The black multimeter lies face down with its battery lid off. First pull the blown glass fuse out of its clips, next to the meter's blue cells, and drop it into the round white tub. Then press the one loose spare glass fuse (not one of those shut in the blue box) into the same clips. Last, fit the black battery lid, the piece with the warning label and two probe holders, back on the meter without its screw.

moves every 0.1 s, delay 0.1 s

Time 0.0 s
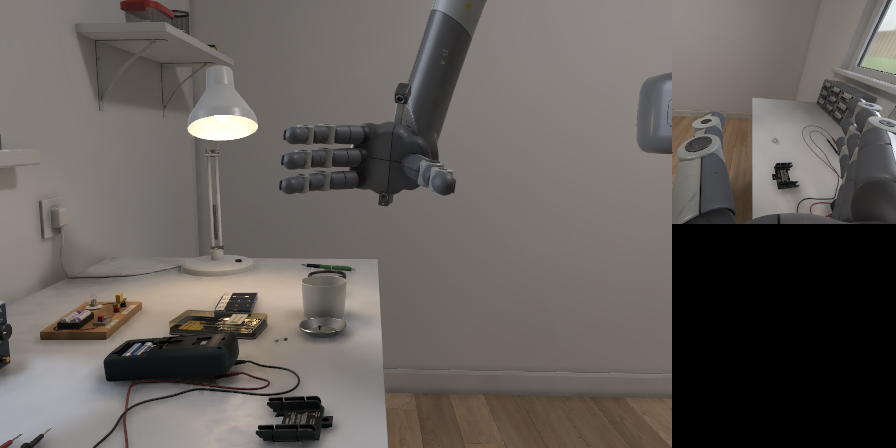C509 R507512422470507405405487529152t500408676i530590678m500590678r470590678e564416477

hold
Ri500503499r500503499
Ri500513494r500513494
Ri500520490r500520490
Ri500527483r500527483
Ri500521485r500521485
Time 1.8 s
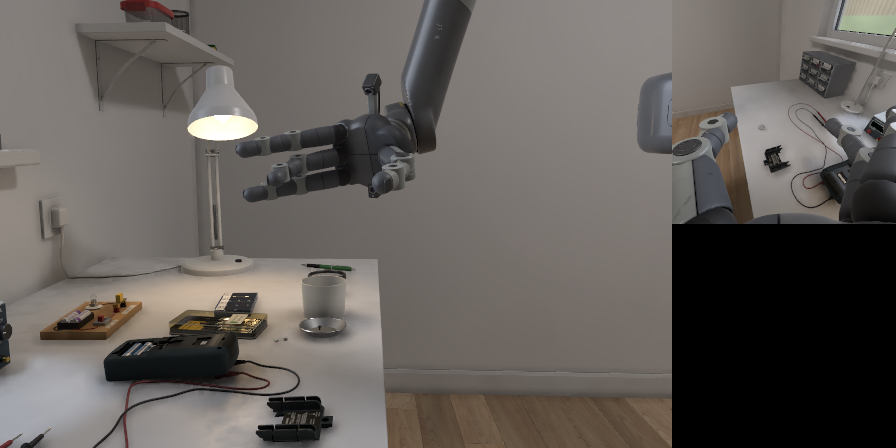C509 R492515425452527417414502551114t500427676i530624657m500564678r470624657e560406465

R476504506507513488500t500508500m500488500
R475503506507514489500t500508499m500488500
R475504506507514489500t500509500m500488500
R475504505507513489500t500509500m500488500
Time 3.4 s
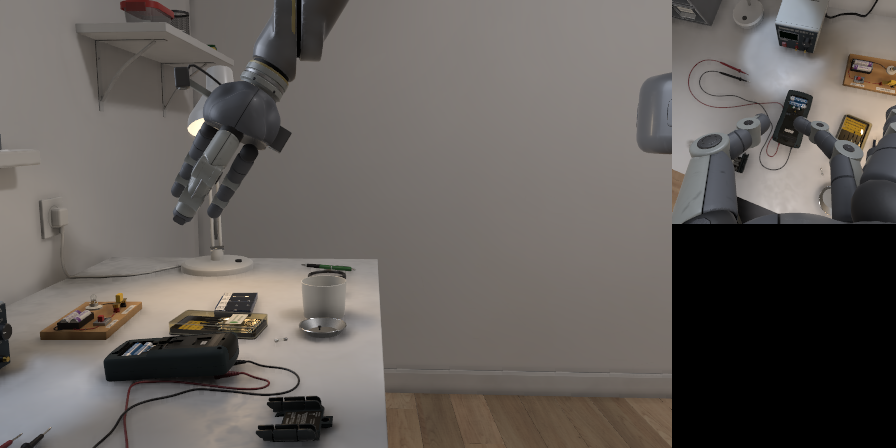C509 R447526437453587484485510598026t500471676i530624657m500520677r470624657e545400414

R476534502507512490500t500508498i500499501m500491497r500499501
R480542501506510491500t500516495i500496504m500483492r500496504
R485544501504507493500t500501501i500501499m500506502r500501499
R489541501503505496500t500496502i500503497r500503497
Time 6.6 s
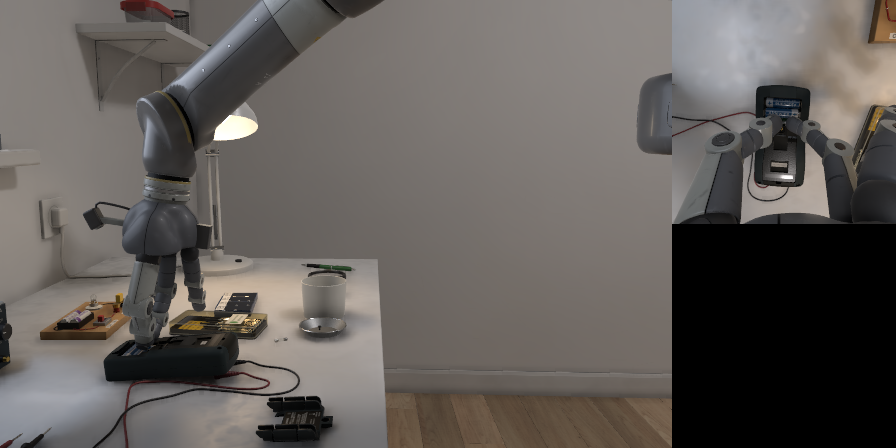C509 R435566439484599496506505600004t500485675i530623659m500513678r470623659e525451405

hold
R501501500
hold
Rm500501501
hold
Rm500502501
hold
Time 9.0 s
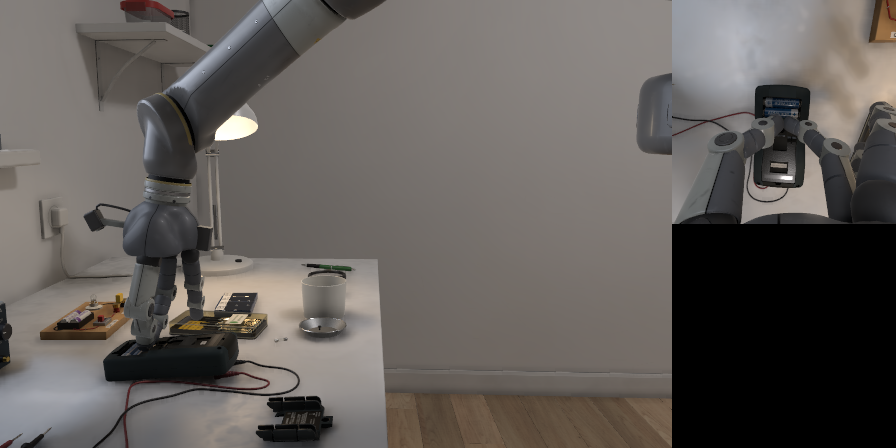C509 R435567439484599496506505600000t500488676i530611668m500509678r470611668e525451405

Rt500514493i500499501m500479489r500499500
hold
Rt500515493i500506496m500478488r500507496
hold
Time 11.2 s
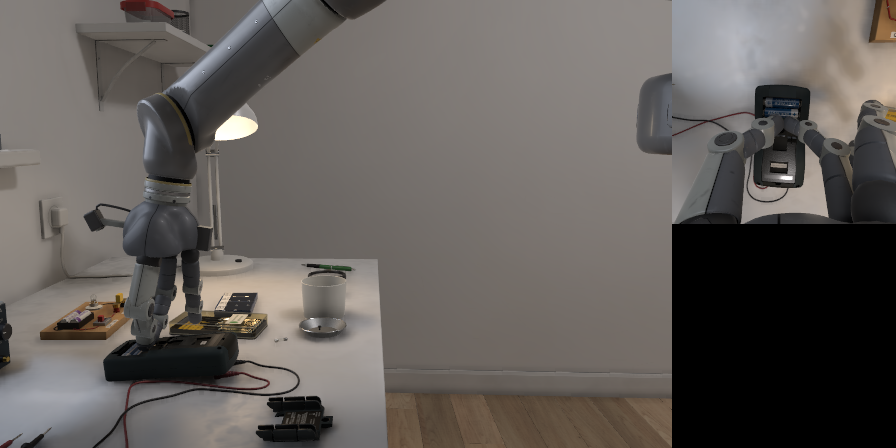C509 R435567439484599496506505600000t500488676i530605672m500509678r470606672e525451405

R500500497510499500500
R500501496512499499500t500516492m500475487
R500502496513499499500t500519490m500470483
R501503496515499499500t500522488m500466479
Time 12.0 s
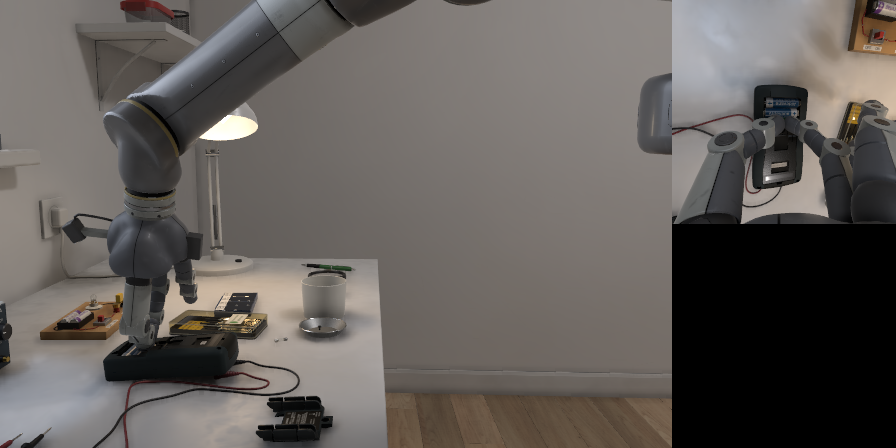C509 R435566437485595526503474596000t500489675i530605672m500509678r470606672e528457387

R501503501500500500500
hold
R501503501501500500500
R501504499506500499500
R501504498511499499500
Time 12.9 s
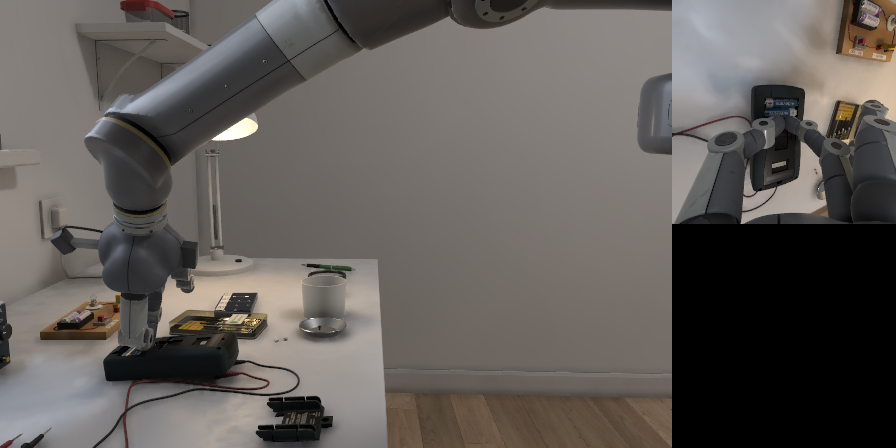C509 R435566436486587547500453588000t500489675i530605672m500510678r470606672e532467376

R501508498515499499500
R501508499515499499500
R501508499514499499500
R502508500512499499500m500451463
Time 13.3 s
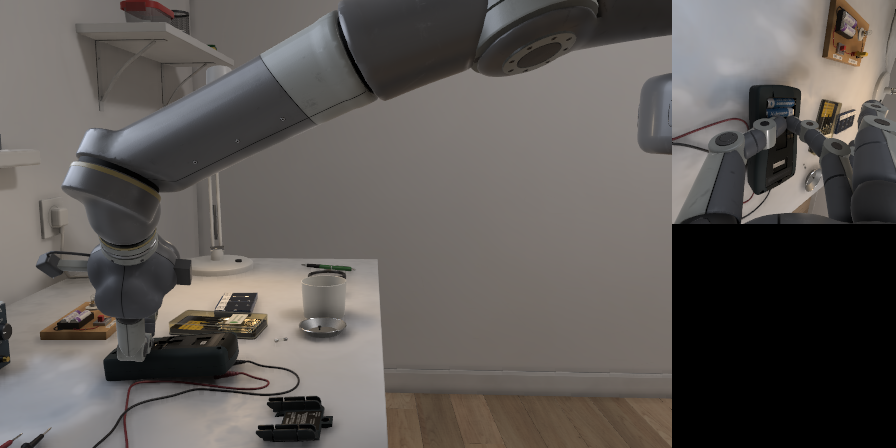C509 R434566434485575565498434575000t500492673i530605672m500512680r470606672e535479373

R502507501507500500500
hold
hold
R501499503
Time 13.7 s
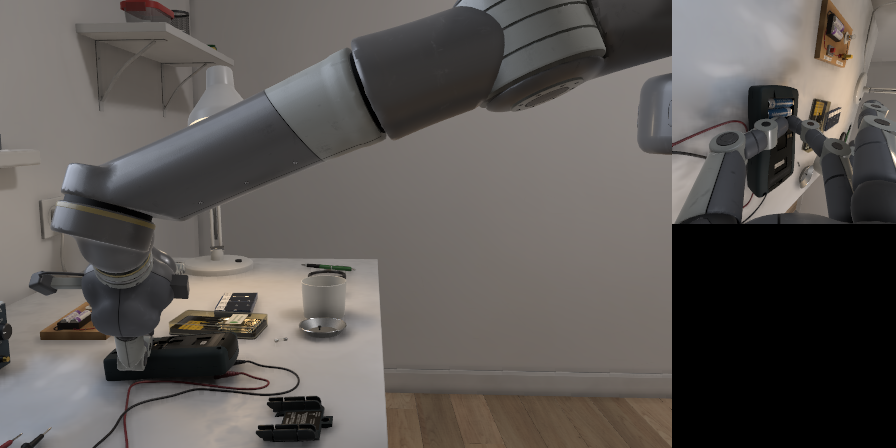C509 R434567434485569571498428570000t500493672i530605672m500513680r470606672e536482373

R501492503
R502487504499501500500
R503484504498501502500
R506484509496503504500t500522488i500502499m500455469r500501499
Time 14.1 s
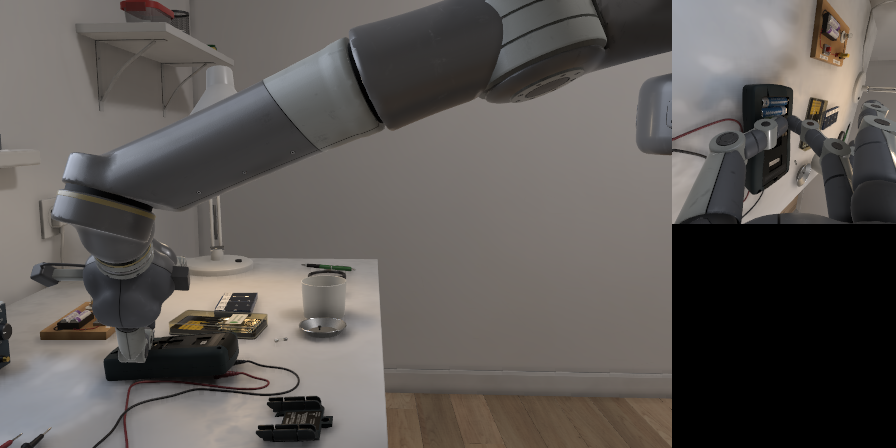C509 R435563435486570570499429570000t500493673i530605672m500513680r470606672e536478370

R511483513494505505500t500517491i500499500m500461475r500498501
R515479518492507507500t500512494i500498501m500469482e503469487
R519476522490508509500t500510495i500499500m500473485r500502499e505462487
R523478526488508510500i500497501r500505497
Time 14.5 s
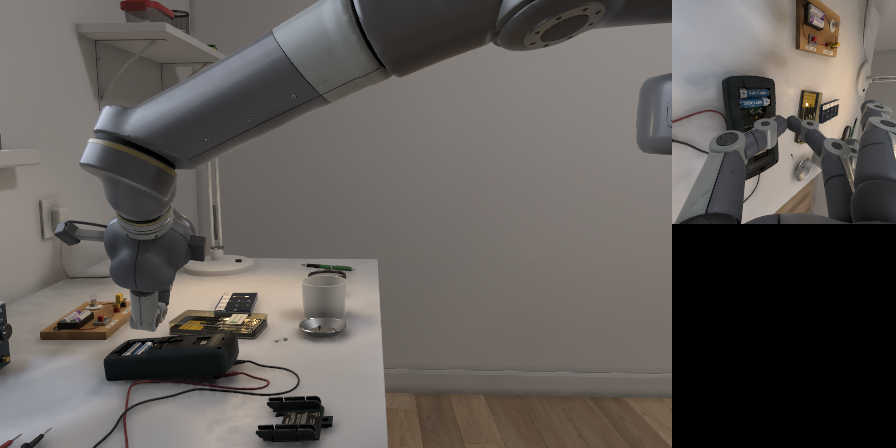C509 R440554442484575564511437577000t500492674i530604673m500512680r470601675e538464364

R527481531488509510500
R531486535489509510500i500496502r500504497
R534491538489509509500i500496502
R535496540489508509500
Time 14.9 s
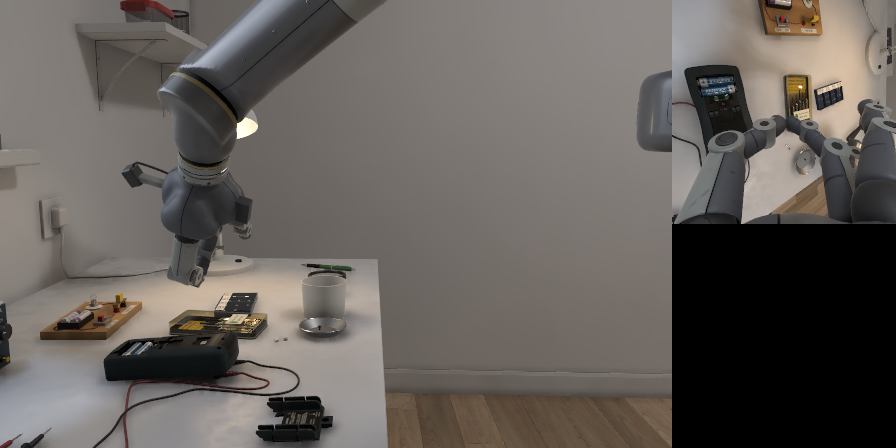C509 R452547455479583552530455584000t500491674i530600674m500511679r470603673e537441368

R535499541490507508500
R536500541490507508500t500515493i500498501m500470483r500506496e498450554
R535499539490507508500t500518491m500465479e501454561
R530499534492507507500t500521489m500461475e504462559
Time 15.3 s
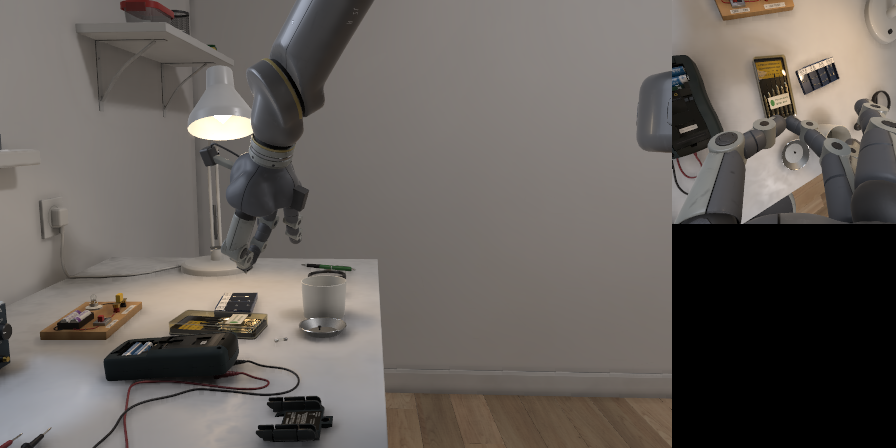C509 R468547473473587541545474585000t500490674i530597676m500511679r470602674e536419392

R525499528493506506500t500524486i500499500m500457471e507469557
R523500525494504505500t500520489i500497501m500463477r500504498e511473558
R521500524494504505500t500515493i500496501m500470483r500503498e512479552
R520500523494504504500t500518490m500466479r500504498e508490533
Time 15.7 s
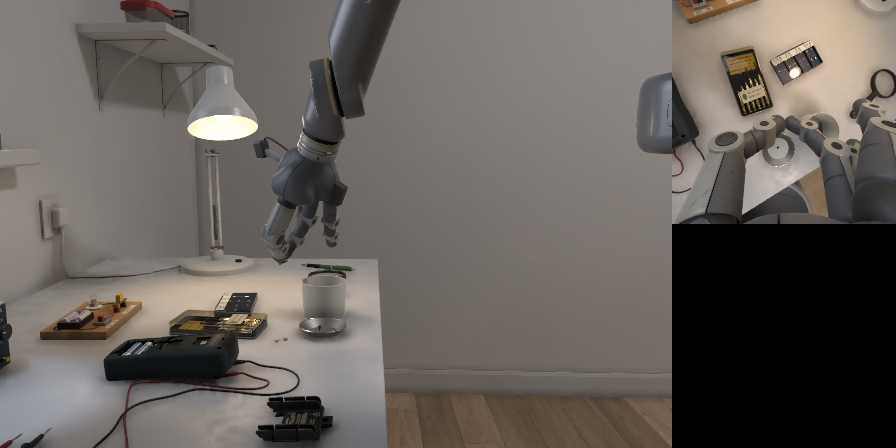C509 R479547485468588535554487583000t500490674i530595676m500511679r470604673e540407416

R518500520494503504500t500514493i500497501m500472484r500502499e503498517
R519502520495504505500t500512494i500499500m500475486e500502512
R521504524495504505500i500501500e498504515
R520508524495504505500r500501499e496508517
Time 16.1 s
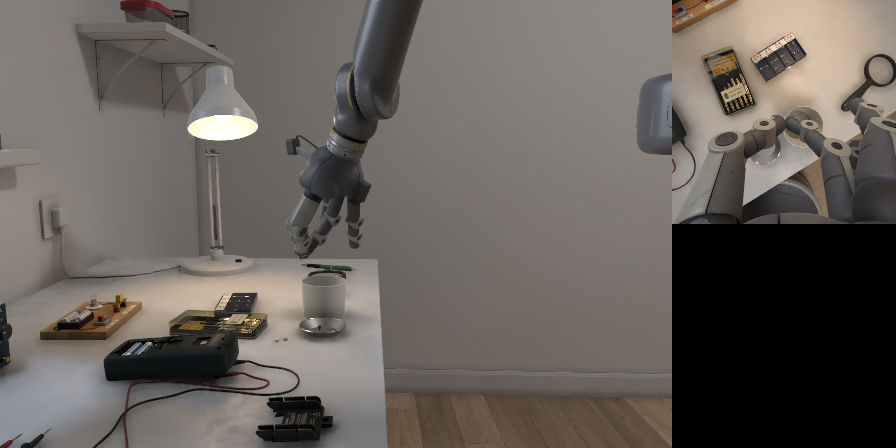C509 R487547495464588530559498580000t500490674i530591677m500511679r470606672e541407423

R513516515496503503500e492515511
R506522507498501501500e489521505
R501521501i500501499r500498501e489520501
R501516500r500496502e492515499
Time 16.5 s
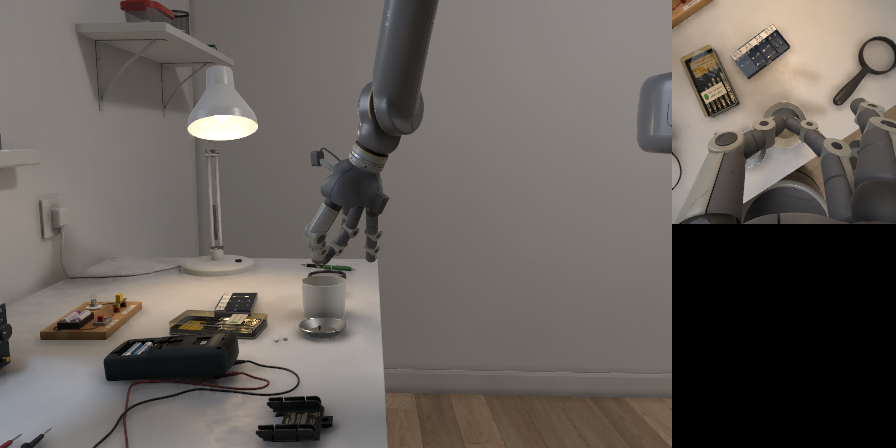C509 R492555501461588526562504579000t500490674i530593677m500510679r470607671e537415427

R501508500
Rr500496502
Rr500496502
hold
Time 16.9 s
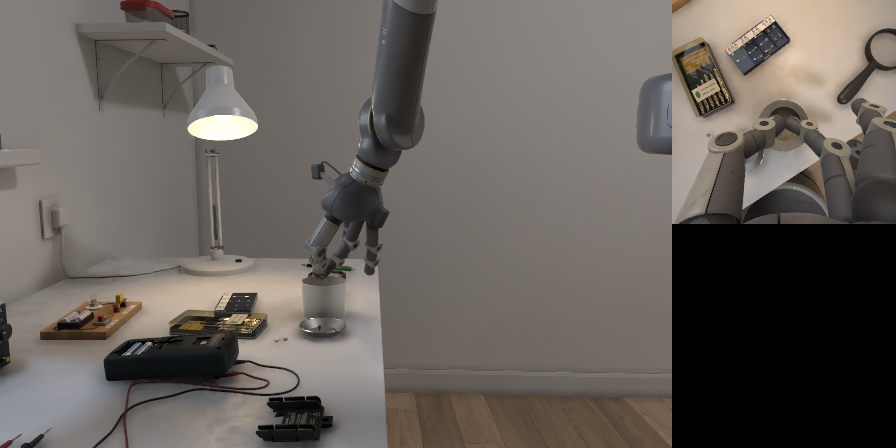C509 R492558501461588526562504578000t500490674i530594676m500510679r470600674e536417427

R500500500i500501500m500476487
Rt500505497i500511495m500485492r500507496
Rt500496500i500522488m500499497r500516490
Rt500491501i500519489m500507499r500516490
Rt500491501i500516489m500509500r500515489
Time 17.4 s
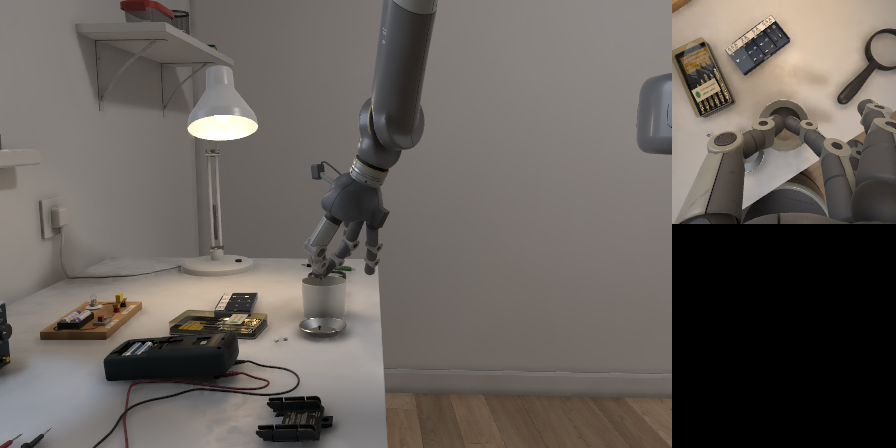C509 R492558501461588526562504578000t500487674i530610668m500509677r470610668e536417427

Ri500511491r500511491
Rt500497501i500508493m500503501r500508493
hold
Ri500504496
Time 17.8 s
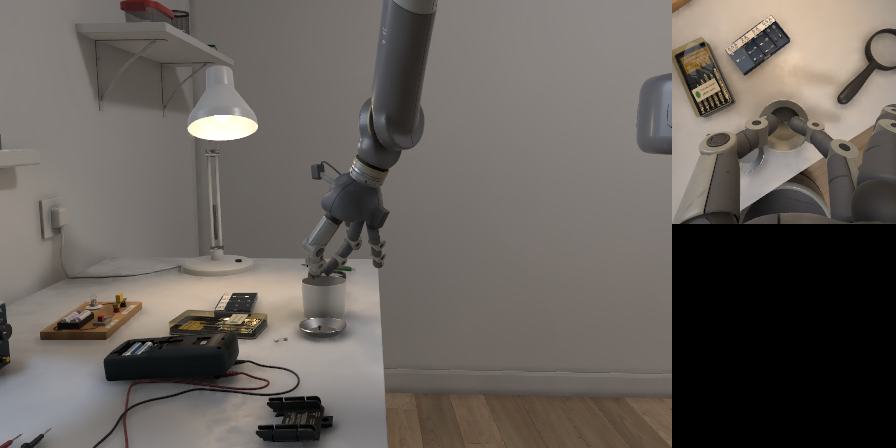C509 R492558501461588526562504578015t500480676i530621660m500518678r470623658e536417427

hold
hold
R500489500500503500500i500503497
R499480497499506499500
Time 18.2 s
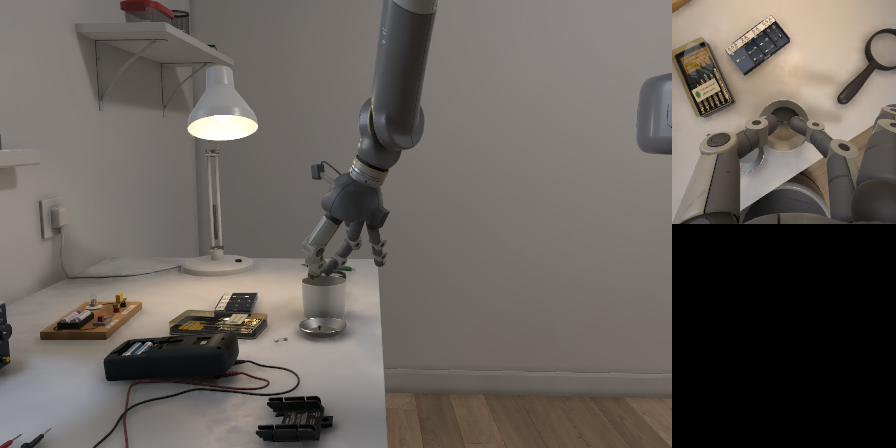C509 R492557501462588527562504578015t500480676i530621660m500518678r470624657e537415426

R495482485498509498500
R491490474498511497500
R490496474498509497500i500503497
R492499481499506499500
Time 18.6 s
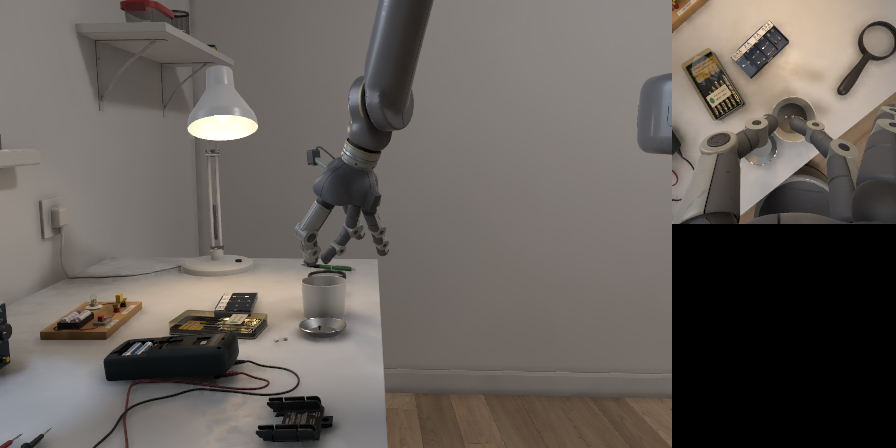C509 R490551493468590529573504569015t500480676i530621661m500518678r470625657e543406427

R495501485499505499500e501497496
R495502484499505499500i500503497e495503482
R493501484499505499500e489510466
R494502484499505499500i500503497e488513460
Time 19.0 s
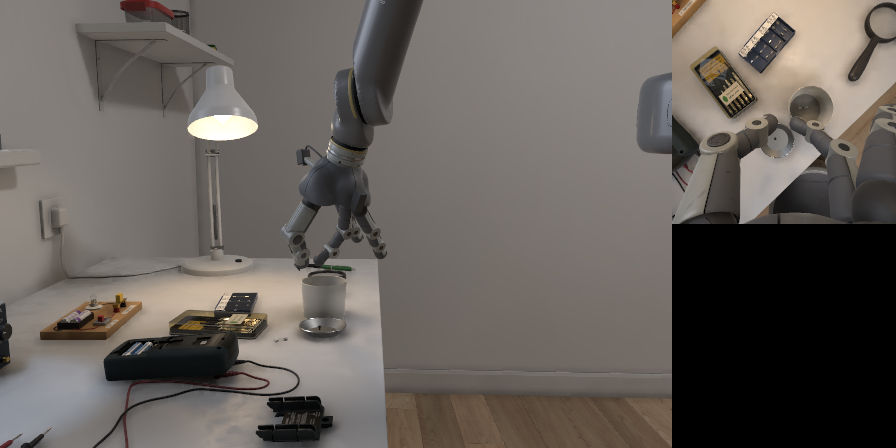C509 R487551486472591531578503563015t500480676i530619662m500518678r470625657e541407419

R493502480499507499500i500503497e489517454
R490503473498509498500i500503497e490522446
R488503467498511497500i500503497e493525444
R488504466499511497500e496528446
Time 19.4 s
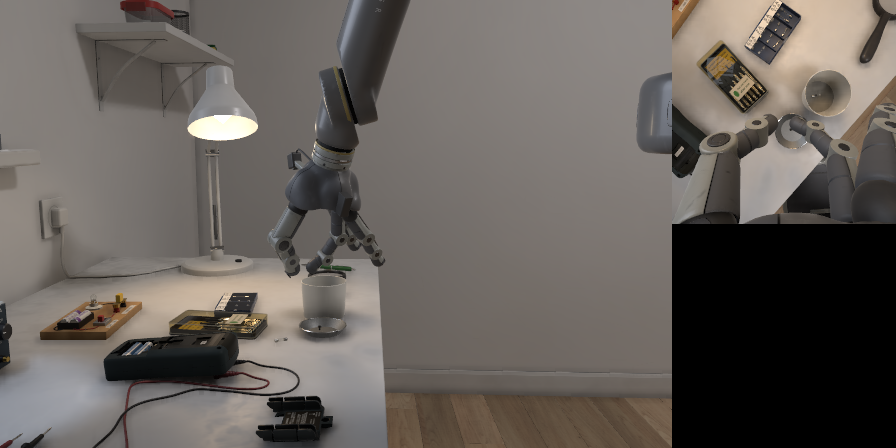C509 R483552476478592531585503553015t500480676i530616664m500518678r470625657e537416398

R489506467499511497500i500505496e497533449
R490512475499510498500i500506495
R494520486499507499500
R498523495i500505496
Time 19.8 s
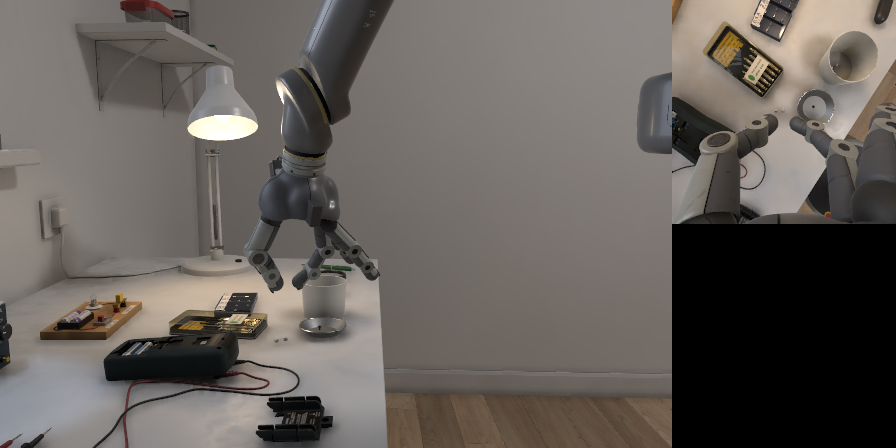C509 R479556463486594533592500539015t500480676i530618663m500518678r470625657e535429382

R500519499499501500500i500505496
R500512500500501500500i500505496
Ri500503497
hold
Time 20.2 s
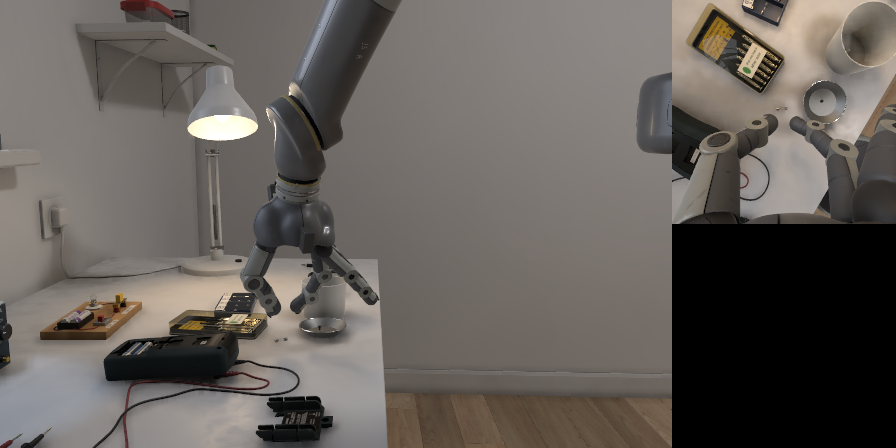C509 R479564462488594532593500537015t500480676i530623659m500518678r470625657e534433382

hold
R498506505497499499500
R496513509494498498500
R496516512493498498500
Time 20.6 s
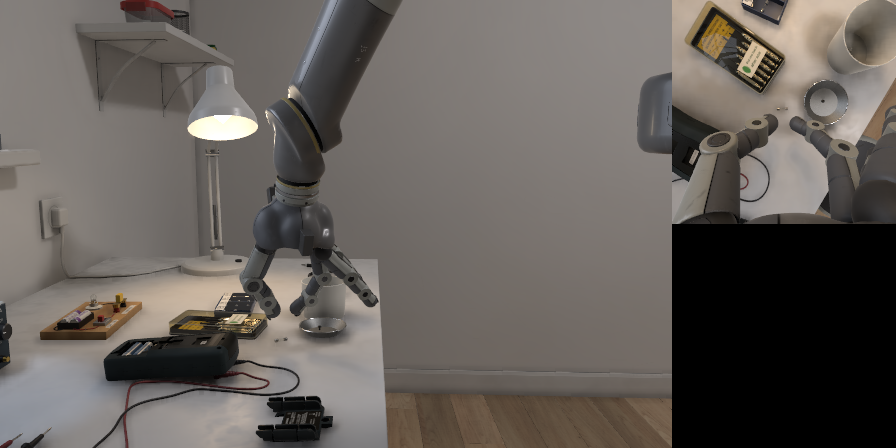C509 R478565463488595530593500538015t500480676i530624657m500518678r470625657e532434387

R497514510494499498500
R498510505
R499508502498499500500
R500507501
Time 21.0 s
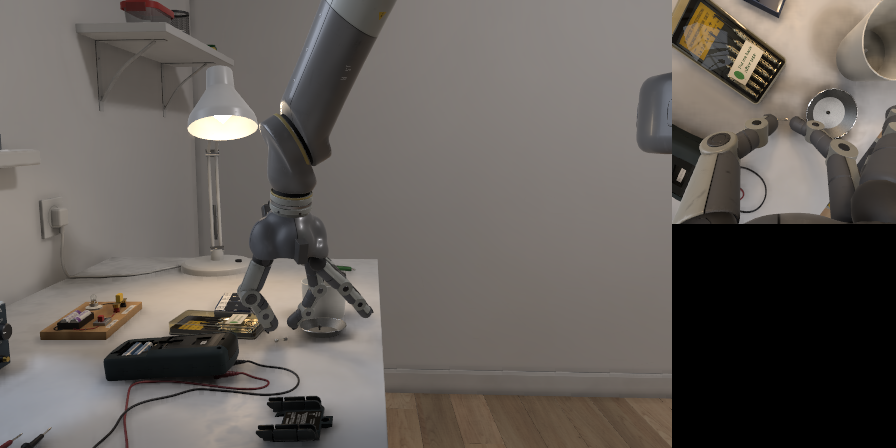C509 R477571467490597523592500539015t500480676i530624657m500518678r470625657e529437395

R500506501500500500500
R500506500
R500505499
hold
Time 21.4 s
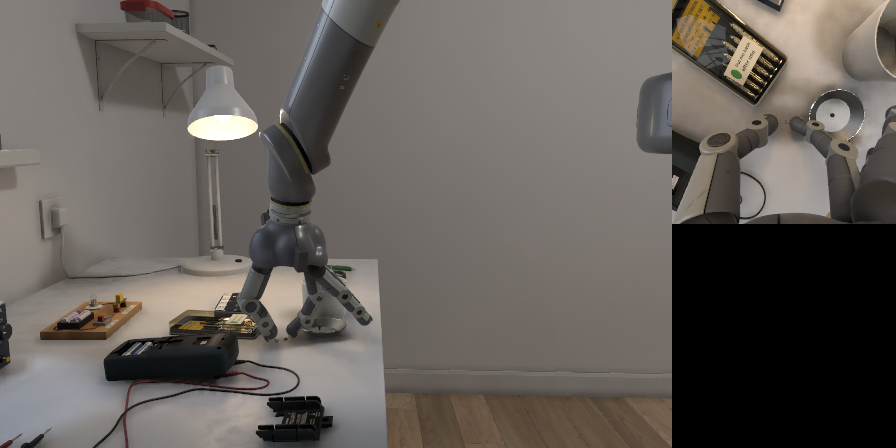C509 R477574467490597522592500540014t500480676i530624657m500518678r470625657e528439396

R501502501
hold
hold
R501499501
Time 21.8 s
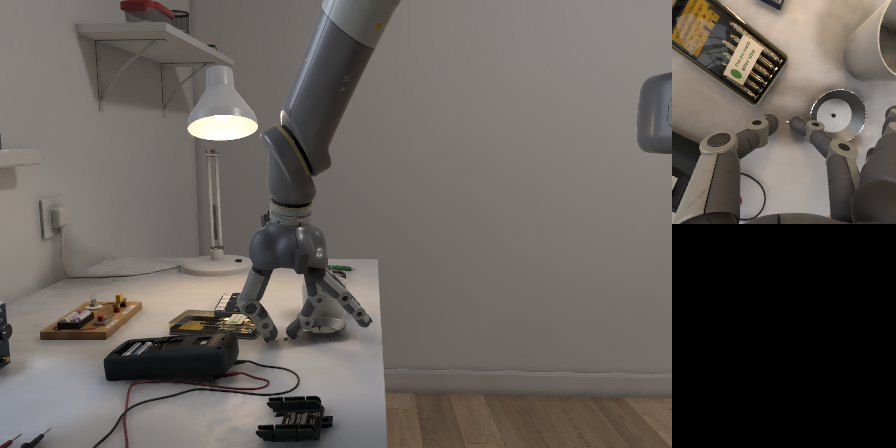C509 R477574467490597522592501540014t500480676i530624657m500518678r470625657e528439396

R501497501t500504500m500495500
R500497500t500505500
R500498500t500505500m500494500
Rt500505500m500494500
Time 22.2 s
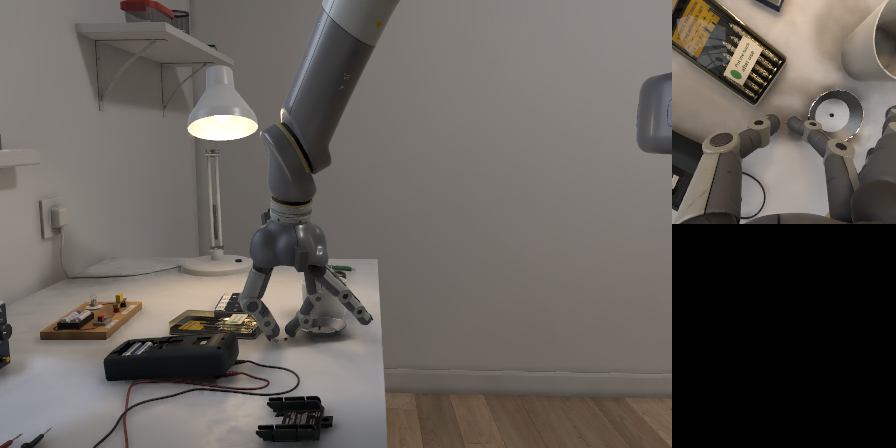C509 R477573467490597522592500540006t500484676i530624657m500513678r470625657e529438396

Rt500505500m500494500
Rt500505500m500495500
Rt500503499m500494498
Rt500514494i500495504m500478489r500495504
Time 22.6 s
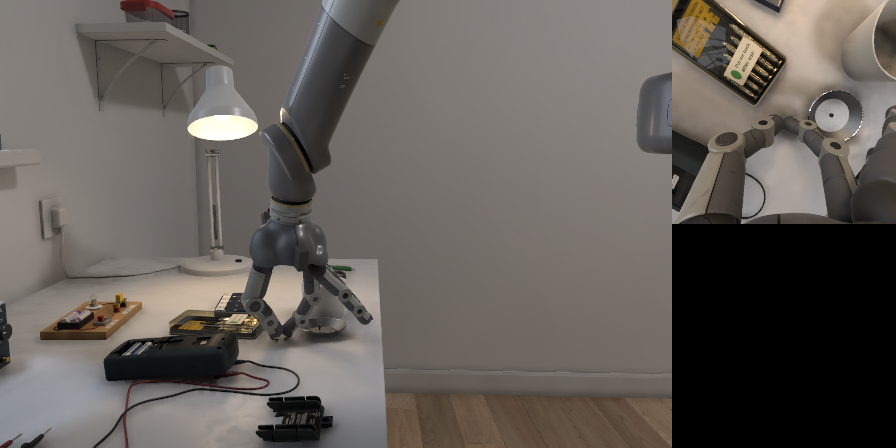C509 R477573467490597522592500540000t500488676i530624657m500509679r470625657e529438396

Rt500517492i500493506m500473486r500493506
Rt500529484i500492506m500458472r500492506
Rt500534479i500492506m500451463r500492506
R500498500i500492506r500492506
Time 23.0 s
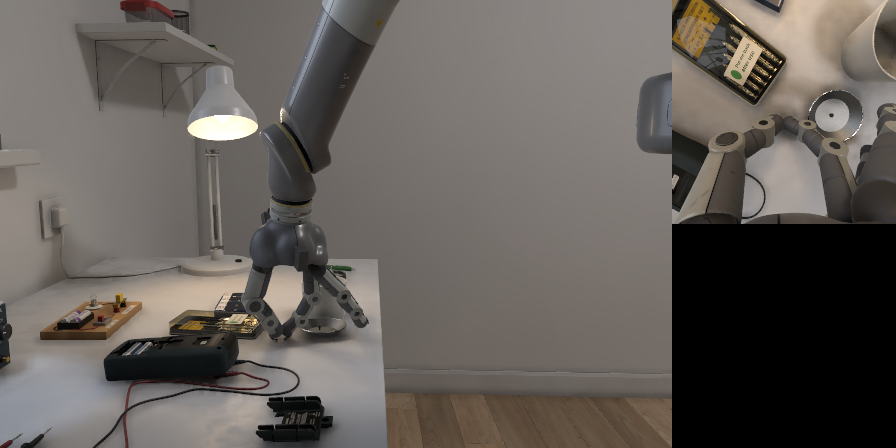C509 R477573467490597522592500540000t500488676i530616664m500508679r470616664e529438395

R500489500500498500500i500492505r500492505
R500478500500496500500i500492505r500492505
R499467499500494500500i500492505r500492505
R496463497500491500500i500492505r500492505
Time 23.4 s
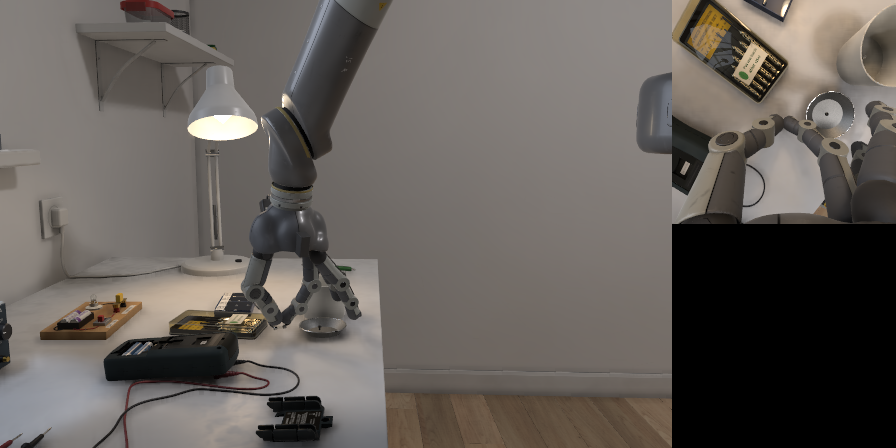C509 R476564467489597522589500545000t500488676i530606670m500508679r470606670e531430395

R490469493500488502500i500492505r500492505
R484479488501485505500i500492504r500492504
R482487487501484506500
R480489485501483506500
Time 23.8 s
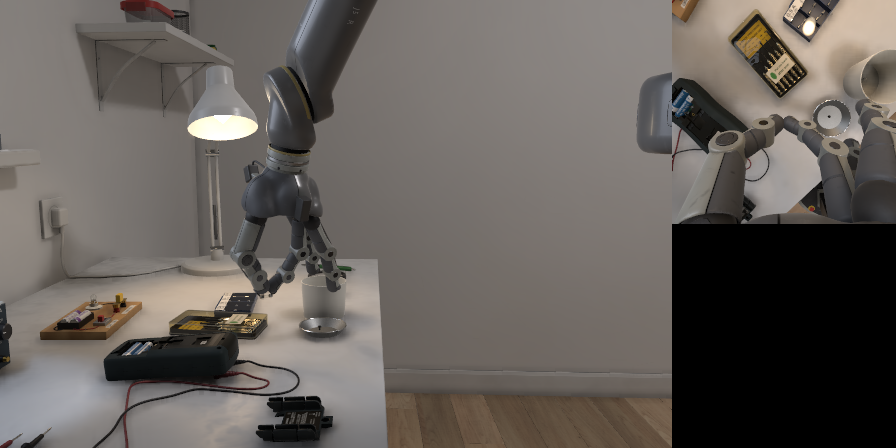C509 R470554462478596519577505563000t500488676i530597676m500508679r470597675e535419398

R480490486501483506500i500498501r500498501
R479491485501483505500
R478493485501483504500
R476495484501483502500
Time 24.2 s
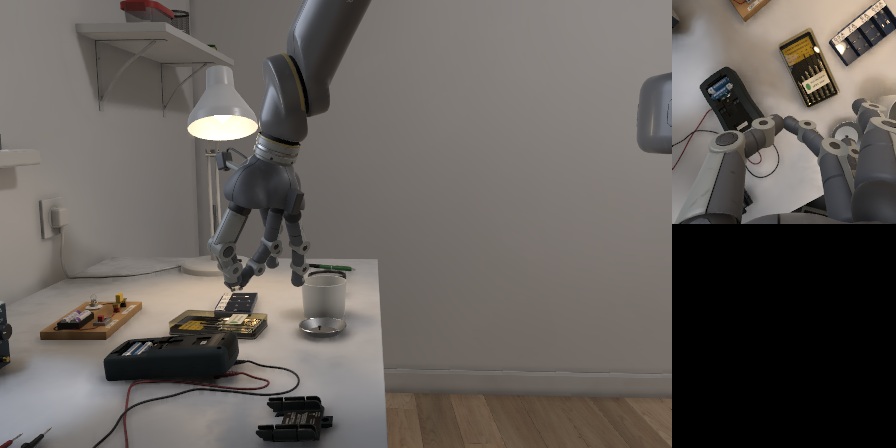C509 R460550455467593514557508582000t500488676i530595676m500508679r470595676e537413406

R474497484501483500500
R474500483501483498500
R474502483501483496500
R474503483501483494500
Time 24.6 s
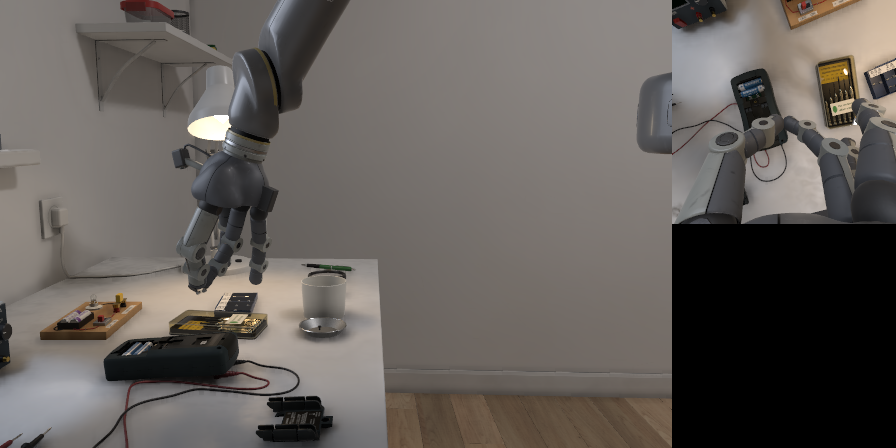C509 R449550448467594507534505594000t500488676i530595676m500508679r470595676e535418406

R474504483501484493500
R474505485501485493500
R478506487501487494500
R483508490501490495500
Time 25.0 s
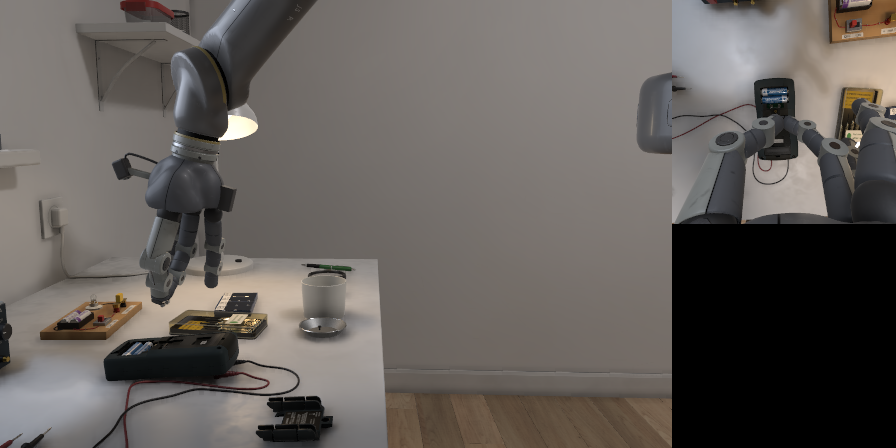C509 R438552441477597502512501599000t500488676i530595676m500508679r470595676e529430405

R489512493500494496500
R494517497500497497500
R497518499500499497500
R499515500499500498500
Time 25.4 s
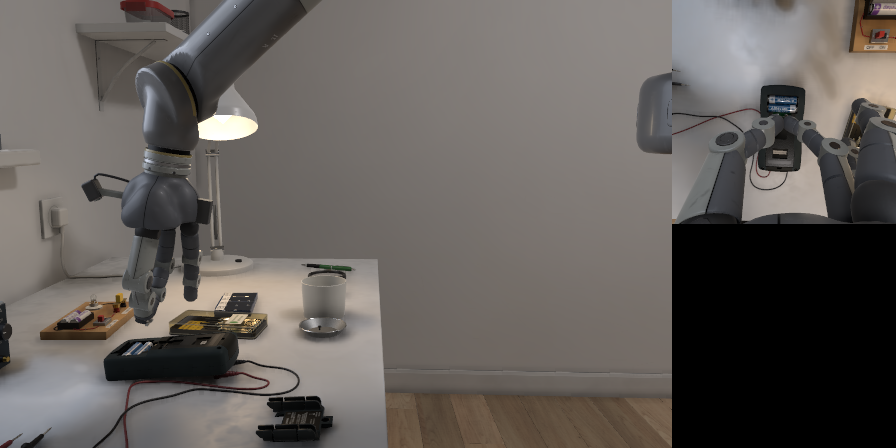C509 R435559439483599501506500600000t500488676i530595676m500508679r470595676e526441407

R500508500499500499500
hold
R500500500
hold
R500501500
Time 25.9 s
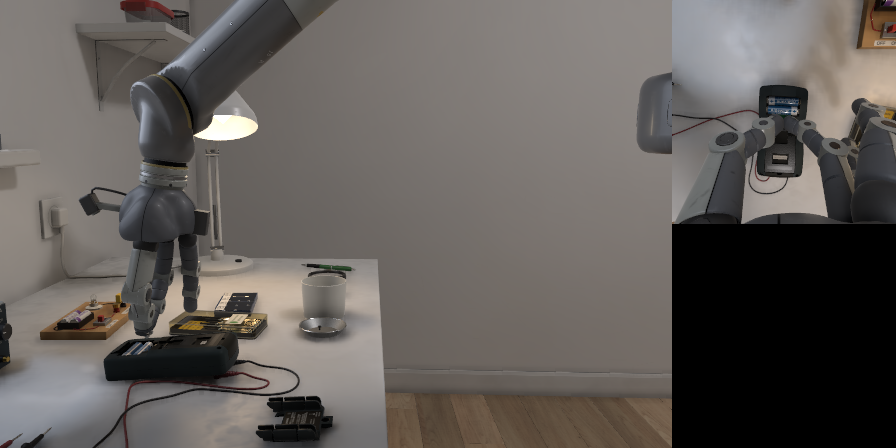C509 R435561439484599500506501600000t500488676i530595676m500508679r470595676e526444408

R500504500501500500500
R501507500
R501507501
R500505501500501500500
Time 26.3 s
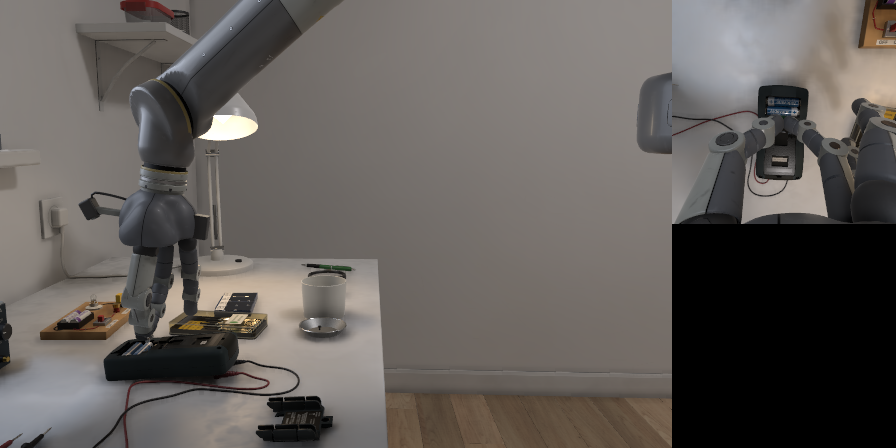C509 R435563439484599501505500600000t500488676i530595676m500508679r470595676e526445408

R500504500
R501503500
R501502500
hold
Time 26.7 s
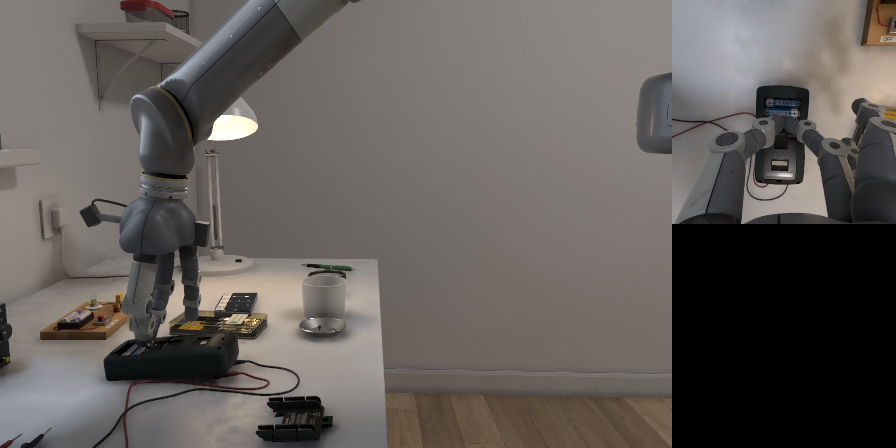C509 R435565439484599501506500600000t500488676i530595676m500508679r470595676e525446408

hold
hold
R500501500
R501502501
R501502501
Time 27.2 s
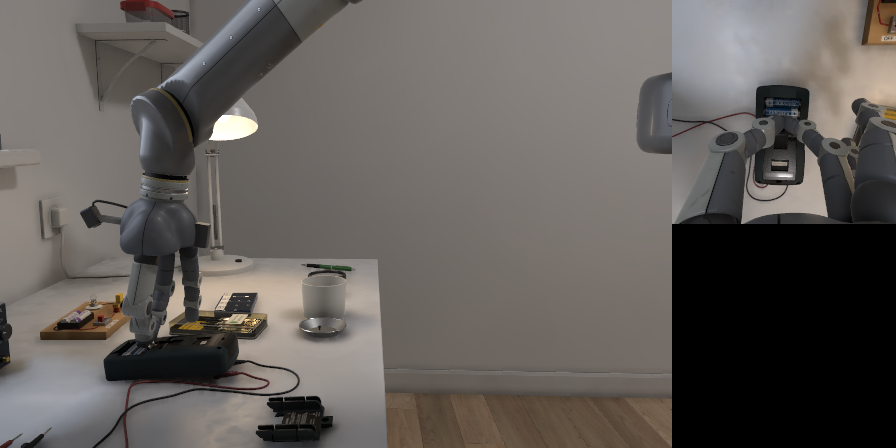C509 R435565439484599501506500600000t500488676i530595676m500508679r470595676e525447408

R501504501
R501505500
R501506500
R501508500500499499500
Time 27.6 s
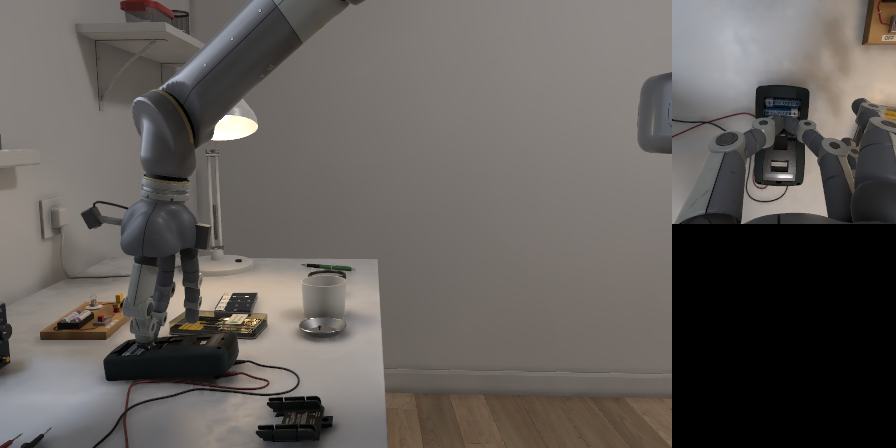C509 R435566439484599501506500600000t500488676i530595676m500508679r470595676e525447408

R501509500
R501509500
R501510500
hold
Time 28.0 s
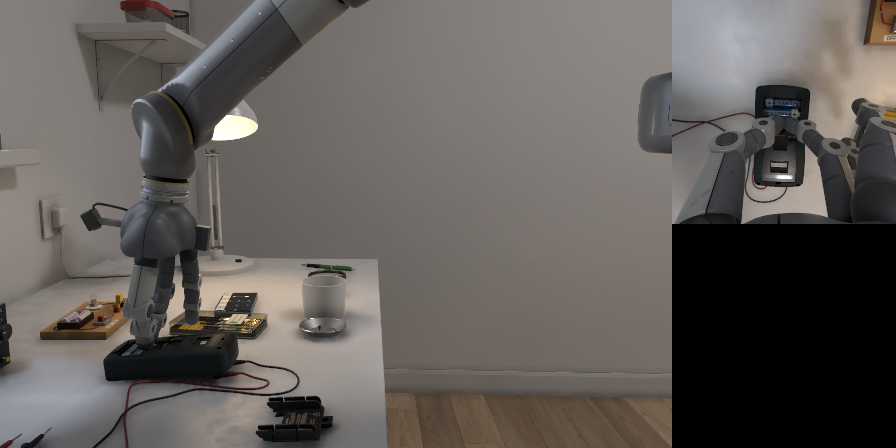C509 R435566439484599501506500600000t500488676i530595676m500508679r470595676e525448409

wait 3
R502512500
R502513500
hold
hold
R502515500
R502516500
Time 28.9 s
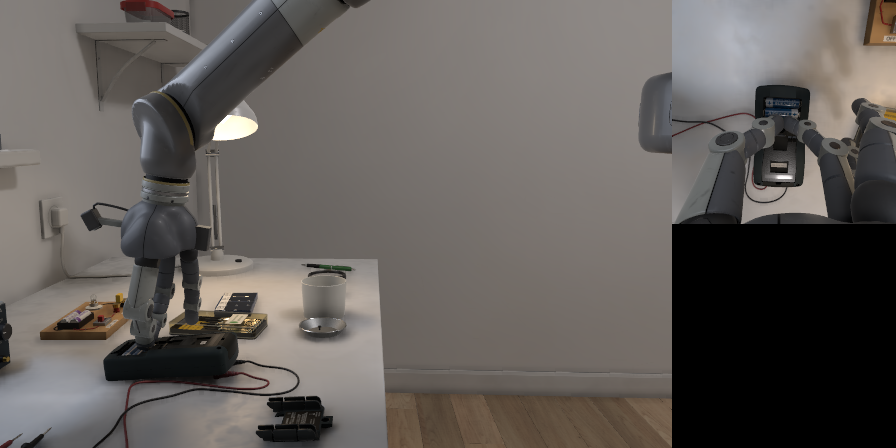C509 R435566439484599501506500600000t500488676i530595676m500508679r470595676e525448409

R502517500
R502519500
hold
hold
R501509500
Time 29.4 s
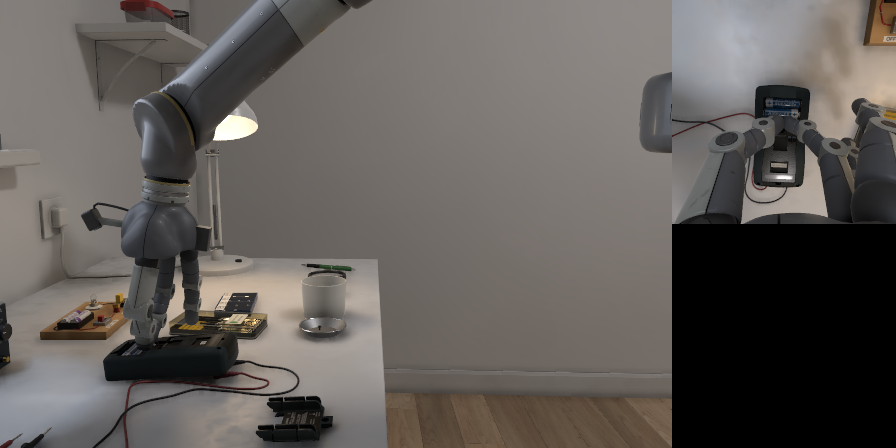C509 R435566439484599501505500600000t500488676i530595676m500508678r470595676e525448409

R500502500t500533480m500452465
R500500500t500526485i500508496m500462475r500507496
R500500500500500500500t500510494i500517491m500485491r500517491
Rt500499499i500521488m500502499r500522487
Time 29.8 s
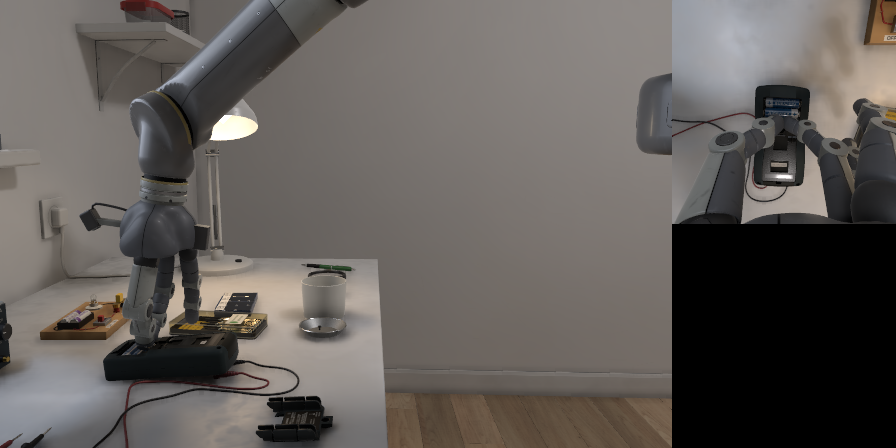C509 R435566439485599501506500600000t500488676i530603673m500508678r470602673e525448409

Rt500497500i500516489m500505500r500519487
Rt500497500i500512491m500506500r500512490
Ri500510492m500503500r500509493
Rm500501500
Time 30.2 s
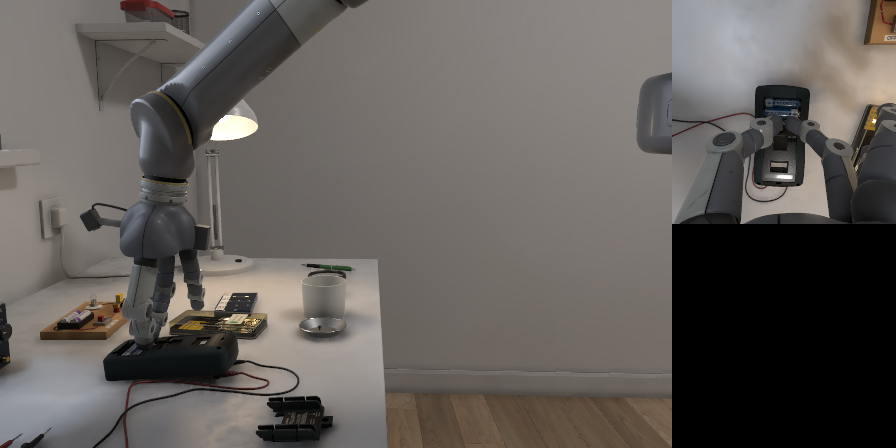C509 R435566439485599501506500600004t500485676i530622659m500513678r470622659e525447409

hold
hold
R500498500t500501500i500501499m500497499
R500496500t500505498i500499501m500492497r500496504
R499495500t500502500i500501499m500497499r500499501
